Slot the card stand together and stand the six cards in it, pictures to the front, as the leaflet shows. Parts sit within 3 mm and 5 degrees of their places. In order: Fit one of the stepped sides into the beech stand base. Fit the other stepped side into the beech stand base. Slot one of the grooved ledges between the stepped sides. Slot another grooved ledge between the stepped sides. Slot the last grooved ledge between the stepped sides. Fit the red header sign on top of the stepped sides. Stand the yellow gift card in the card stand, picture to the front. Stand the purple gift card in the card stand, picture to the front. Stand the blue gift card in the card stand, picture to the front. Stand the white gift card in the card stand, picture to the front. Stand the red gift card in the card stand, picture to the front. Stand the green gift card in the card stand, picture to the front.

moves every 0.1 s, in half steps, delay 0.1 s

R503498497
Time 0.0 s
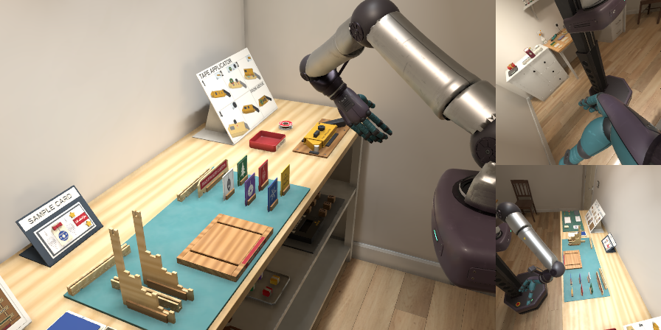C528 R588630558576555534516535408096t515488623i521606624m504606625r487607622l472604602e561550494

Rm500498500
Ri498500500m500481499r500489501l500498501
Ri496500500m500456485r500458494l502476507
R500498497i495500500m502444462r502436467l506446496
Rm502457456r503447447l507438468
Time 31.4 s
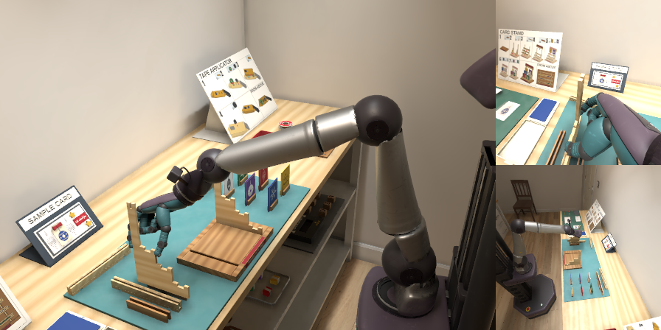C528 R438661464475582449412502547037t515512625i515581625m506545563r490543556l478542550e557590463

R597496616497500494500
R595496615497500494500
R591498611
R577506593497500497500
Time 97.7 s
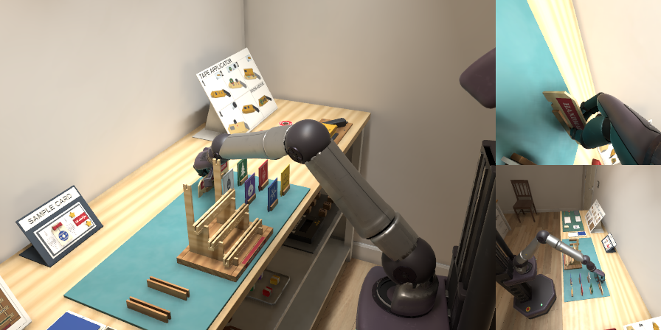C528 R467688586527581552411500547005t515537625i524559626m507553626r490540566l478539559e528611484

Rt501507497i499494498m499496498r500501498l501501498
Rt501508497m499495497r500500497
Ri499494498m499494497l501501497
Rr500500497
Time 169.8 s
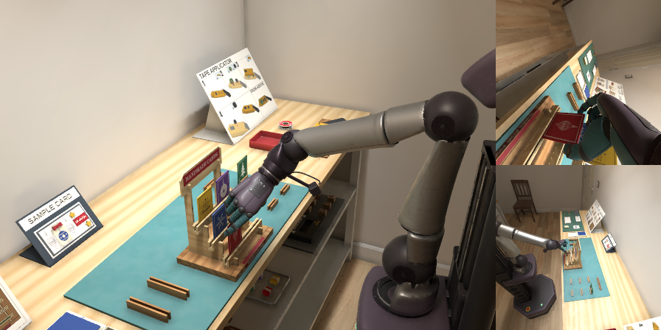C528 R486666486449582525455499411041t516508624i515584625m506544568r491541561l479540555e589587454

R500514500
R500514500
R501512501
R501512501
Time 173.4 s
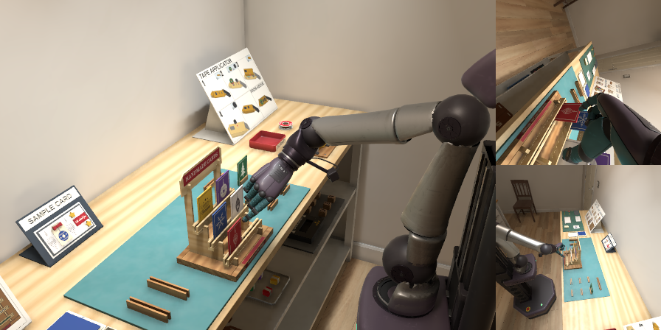C528 R499661498449582525455499411052t514501624i515593625m506543574r490540566l478539560e592587452

R526514646
R516512648501500501500
R510512648
R507512648
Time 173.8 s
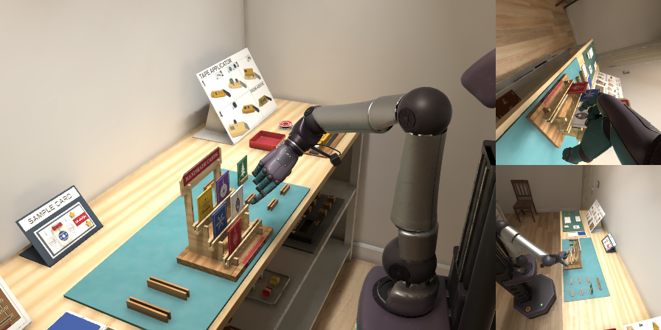C528 R504663521449582525455499411052t514501624i515593625m506543574r490540566l478539560e577587462

R506514647
R500512647
R495512647501502501500
R483510645
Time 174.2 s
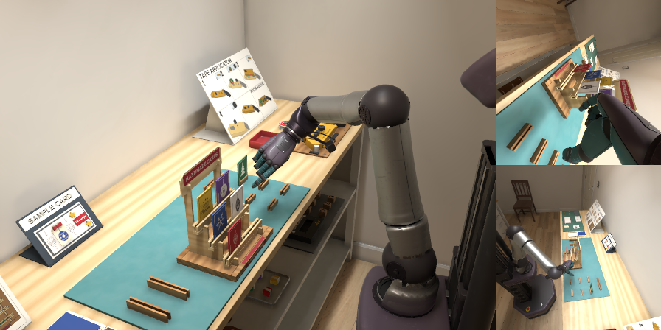C528 R505665545448582525455499411052t514501624i515593625m506543574r490540566l478539560e564591479

R476510644
R470510638
R470510630
R473508609
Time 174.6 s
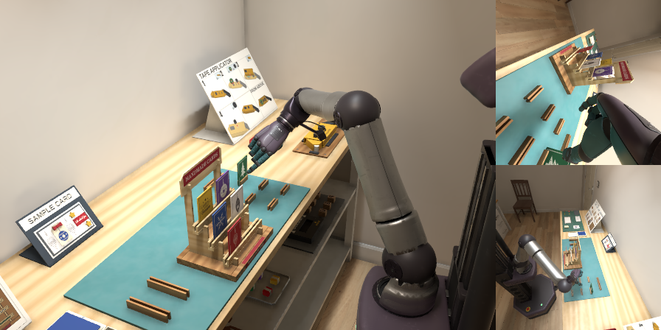C528 R501667568448582526454499411052t514501624i515593625m506543574r490540566l478539560e555601498

R481504583
R488502551
R494500527
R496498510
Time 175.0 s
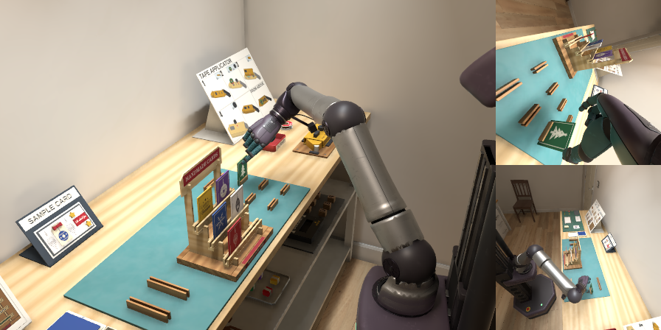C528 R498668584448582526454499411052t514501624i515593625m506543574r490540566l478539560e553612512

R500498503
hold
hold
hold
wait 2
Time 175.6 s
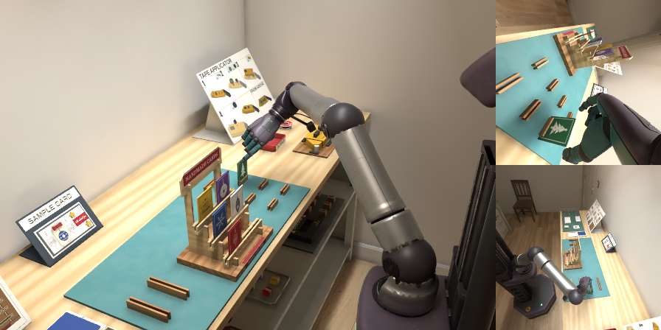C528 R497668585448581526454499411052t514501624i515593625m506543574r490540566l478539560e553613513

R501498496
hold
hold
R501496496
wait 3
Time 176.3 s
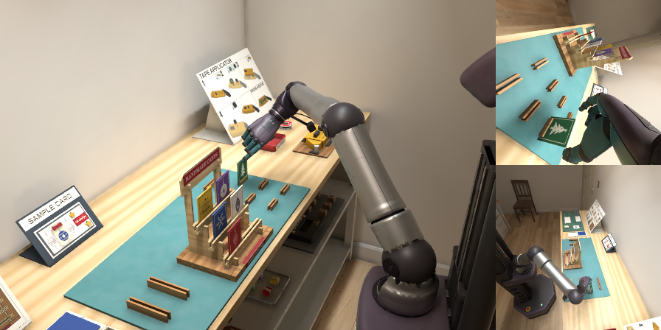C528 R497668585448581526454499411052t514501624i515593625m506543574r490540566l478539560e553613513

R492512503503500500500
R483526506
R474540511
R472542512
R476536511
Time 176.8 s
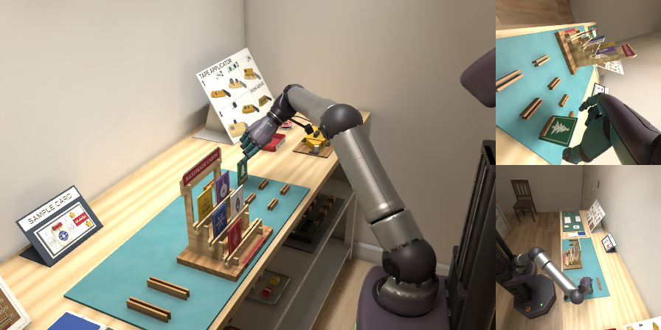C528 R495672586448581527454500411052t514501624i515593625m506543574r490540566l478539560e551615514

R482528508e482522511
R489516503
hold
hold
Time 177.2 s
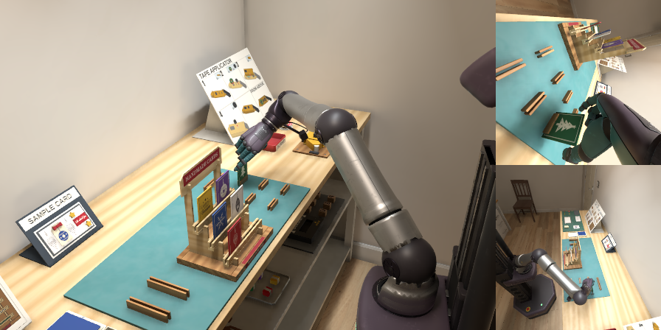C528 R491677588448581527454500411052t514501624i515593625m506543574r490540566l478539560e549618516

Rt500506500i500494500
Rt500512500i500488500
Ri500488500
Rt500506500i500495500
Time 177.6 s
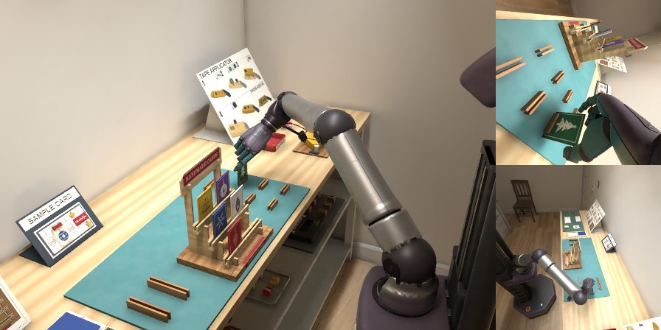C528 R491677588448581527454500411044t515506625i515587625m506543574r490540566l478539560e549619516

Rt501502500i501497500m500500499r500501499l501501499
Rm500500497r500501498l501501498
Rt501504500i501495500r500500497l501500497
Rt500504500m500500497r500500497l500500497
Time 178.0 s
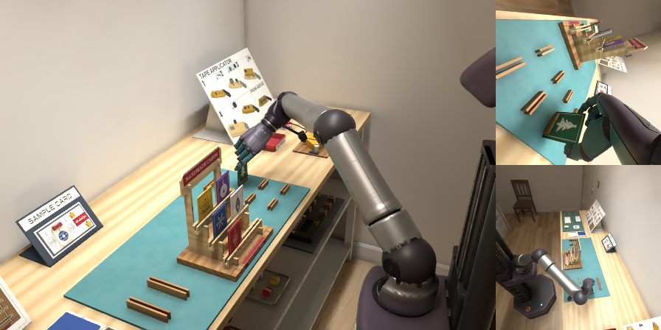C528 R491677588448581527454500411041t515508624i515585625m506543573r490540565l479539559e549618516

hold
Rm500500498r500501498l500501498
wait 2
R503476497
R505456491
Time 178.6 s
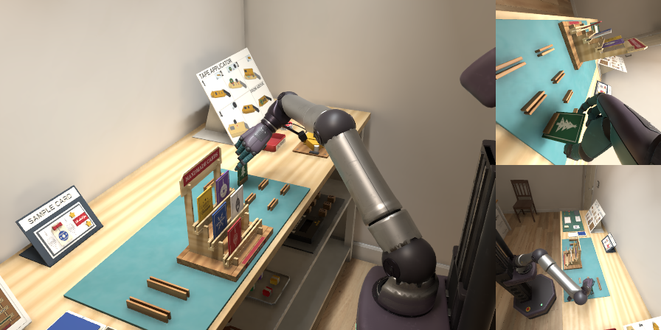C528 R491677588448581527454500411041t515508624i515585625m506543569r490541561l478540555e549618516

R516446465
R527452435
R540466404
R549476385
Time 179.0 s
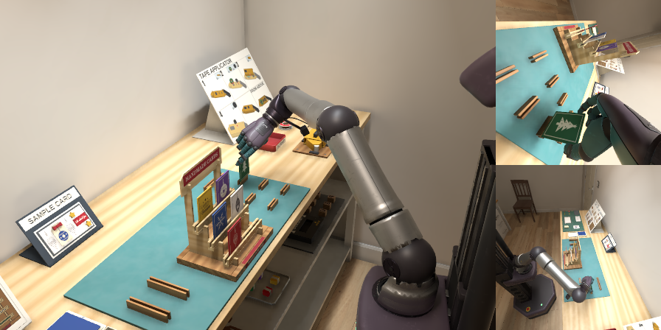C528 R493671584448581527454500411041t515508624i515585625m506543569r490541561l478540555e550613512

R552482373
R549484368
R541484364
R533484361
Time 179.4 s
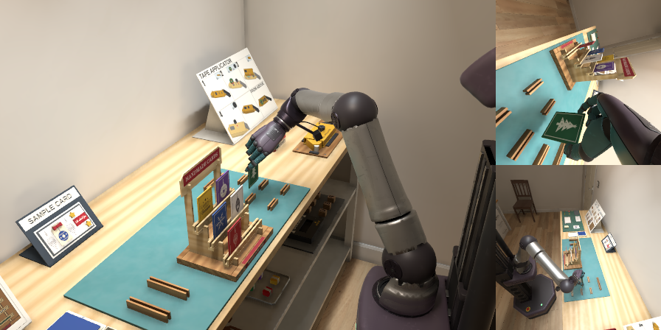C528 R500667565448581528454501411041t515508624i515585625m506543569r490541561l478540555e556599495

R524482362
R518482359
R514482361
R510482359
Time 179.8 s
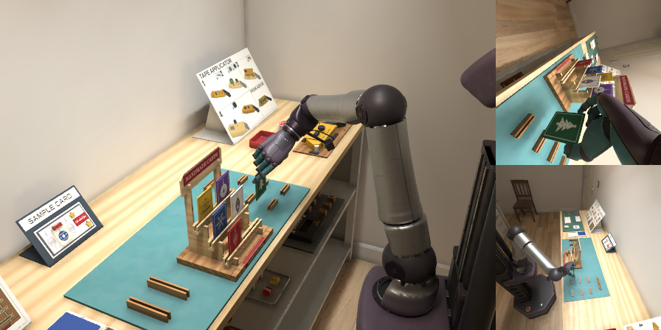C528 R504665544448581528454501411041t515508624i515585625m506543569r490541561l478540555e566590477

R499482363
R485480363
R471482372
R463486384
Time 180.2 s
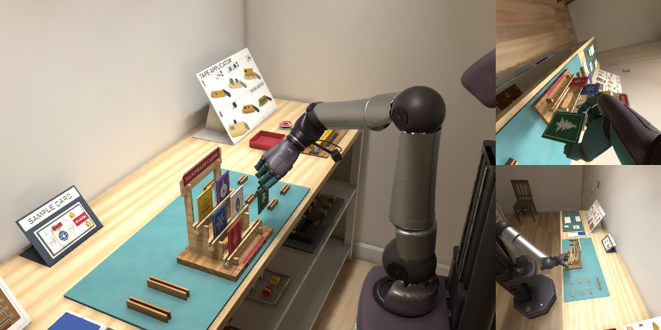C528 R504662522448581528454501411041t515508624i515585625m506543569r490541561l478540555e579586461

R461502418
R464516450
R475520480
R484516494
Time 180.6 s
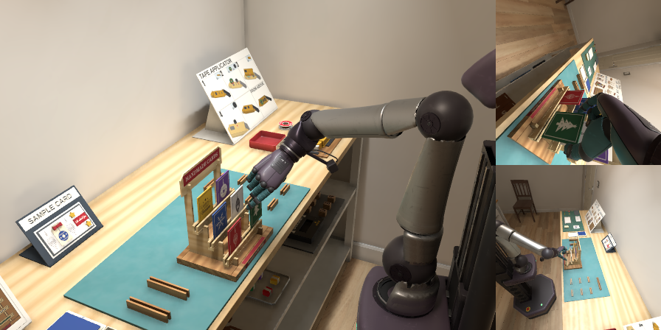C528 R498661506448581528454501411041t515508624i515585625m506543569r490541561l478540555e587586455

hold
hold
hold
hold
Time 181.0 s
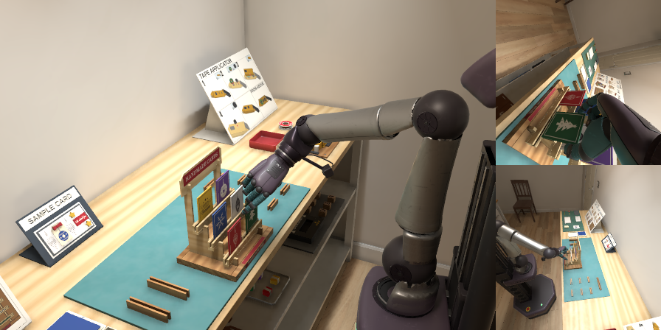C528 R496664506448581527454501411041t515508624i515585625m506543569r490541561l478540555e585586456

hold
R503500500501500501500
hold
R501500501500500503500
hold
R501502501
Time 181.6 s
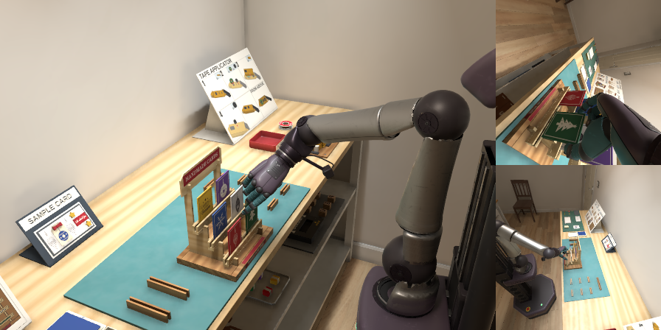C528 R496664506448581528454501411041t515508624i515585625m506543569r490541561l478540555e586586455

R501504501
R501508501
R500510500
R500514500
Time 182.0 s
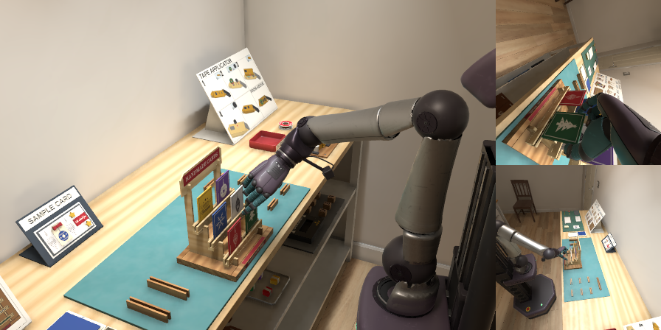C528 R496664506447580527454500411041t515508624i515585625m506543569r490541561l478540555e585586456

R501514499
R501514499
R501514501
R501514501
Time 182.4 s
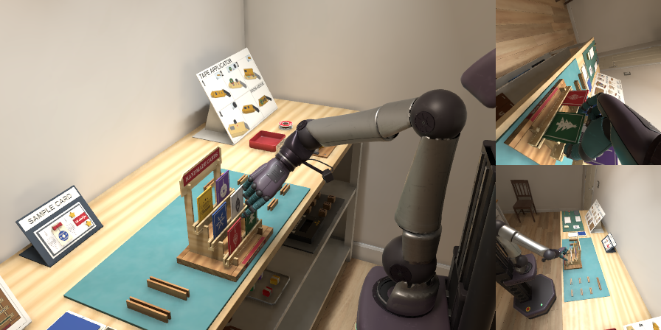C528 R496666506447580527454500411041t515508624i515585625m506543569r490541561l478540555e584586456

R501514501
R501512501
R500510500
hold
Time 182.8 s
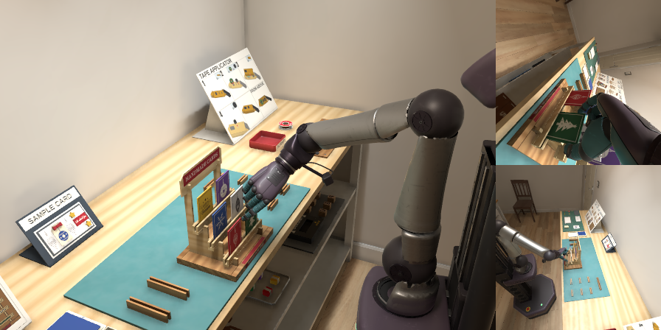C528 R496669506447580527454500411041t515508624i515585625m506543569r490541561l478540555e583586457

R501504499
hold
hold
hold
Rt501504500i500497500
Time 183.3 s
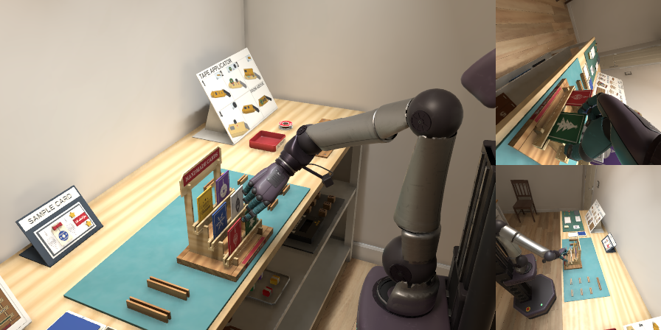C528 R496670506447580527454500411042t514507624i515585625m506543569r490541561l478540555e583586457

Rt500501500i500499500
Rt500499500i500501500
Rt500497500i500503500
Rt500495500i500505500
Rt500493500i500508500m500500502r500500502l500500502
Rt501496500i500506500m500500504l500499503
Rm500500504
Rm500500503r500500502l501499503
